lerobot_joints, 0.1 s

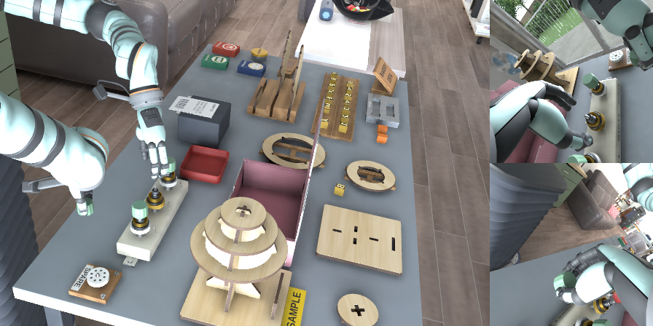R joints 112 65 -131 113 -29 34 78, 384 -166 101, 0 0 -100, -18 98 0, 21, tips 13 23 104, 20 56 106, 5 58 105. L joints 75 27 -61 89 86 -73 34, 494 -72 133, -1 1 -100, -50 86 1, 50, tips 13 -8 104, 20 -70 105, 5 -70 105. Torso joints 291. Camera 603 -873 732, 8 81 -58, 99 -2 10
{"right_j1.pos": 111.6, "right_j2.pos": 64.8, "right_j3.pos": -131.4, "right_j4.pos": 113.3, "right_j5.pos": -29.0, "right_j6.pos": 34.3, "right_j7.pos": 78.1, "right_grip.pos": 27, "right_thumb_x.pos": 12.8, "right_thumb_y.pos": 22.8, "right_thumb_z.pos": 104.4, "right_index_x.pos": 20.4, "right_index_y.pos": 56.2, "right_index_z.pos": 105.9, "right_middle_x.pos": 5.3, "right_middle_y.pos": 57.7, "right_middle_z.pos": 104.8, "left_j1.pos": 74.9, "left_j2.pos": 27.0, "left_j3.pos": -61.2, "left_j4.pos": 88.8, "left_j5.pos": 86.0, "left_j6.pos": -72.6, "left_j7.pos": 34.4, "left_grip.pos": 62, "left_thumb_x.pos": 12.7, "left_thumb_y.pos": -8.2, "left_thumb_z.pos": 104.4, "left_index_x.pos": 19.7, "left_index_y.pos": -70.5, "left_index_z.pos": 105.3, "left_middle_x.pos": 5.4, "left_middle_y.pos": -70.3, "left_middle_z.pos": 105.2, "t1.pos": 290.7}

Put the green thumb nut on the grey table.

{"right_j1.pos": 107.0, "right_j2.pos": 64.7, "right_j3.pos": -133.5, "right_j4.pos": 116.7, "right_j5.pos": -24.3, "right_j6.pos": 18.1, "right_j7.pos": 86.4, "right_grip.pos": 8, "right_thumb_x.pos": 14.5, "right_thumb_y.pos": 36.6, "right_thumb_z.pos": 100.4, "right_index_x.pos": 18.8, "right_index_y.pos": 47.4, "right_index_z.pos": 103.5, "right_middle_x.pos": 5.2, "right_middle_y.pos": 52.3, "right_middle_z.pos": 102.9, "left_j1.pos": 72.7, "left_j2.pos": 22.7, "left_j3.pos": -62.5, "left_j4.pos": 83.4, "left_j5.pos": 81.2, "left_j6.pos": -68.6, "left_j7.pos": 31.4, "left_grip.pos": 62, "left_thumb_x.pos": 12.8, "left_thumb_y.pos": -7.9, "left_thumb_z.pos": 104.4, "left_index_x.pos": 19.7, "left_index_y.pos": -70.7, "left_index_z.pos": 105.3, "left_middle_x.pos": 5.4, "left_middle_y.pos": -70.4, "left_middle_z.pos": 105.2, "t1.pos": 290.4}
